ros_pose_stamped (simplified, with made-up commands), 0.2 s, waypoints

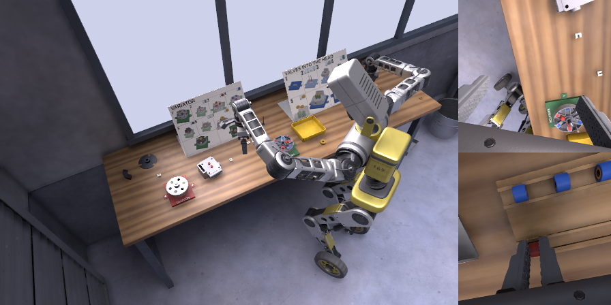R 231 -612 33, -1 0 -100, -50 -87 0, 13. L 471 308 285, 0 0 -100, 61 -80 0, 110. Base. Camera -127 1060 1371, 44 -47 -77, -80 -59 -9
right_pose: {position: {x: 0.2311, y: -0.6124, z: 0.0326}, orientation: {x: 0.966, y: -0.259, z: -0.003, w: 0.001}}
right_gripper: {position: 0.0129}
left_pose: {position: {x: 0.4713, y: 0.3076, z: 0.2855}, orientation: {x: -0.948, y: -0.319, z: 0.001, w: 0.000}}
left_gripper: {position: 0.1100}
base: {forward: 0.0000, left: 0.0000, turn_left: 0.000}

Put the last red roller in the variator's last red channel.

right_pose: {position: {x: 0.2311, y: -0.6124, z: 0.0626}, orientation: {x: 0.966, y: -0.259, z: -0.003, w: 0.001}}
right_gripper: {position: 0.0000}
left_pose: {position: {x: 0.4713, y: 0.3077, z: 0.2854}, orientation: {x: -0.948, y: -0.319, z: 0.001, w: 0.000}}
base: {forward: 0.0000, left: -0.0001, turn_left: 0.000}
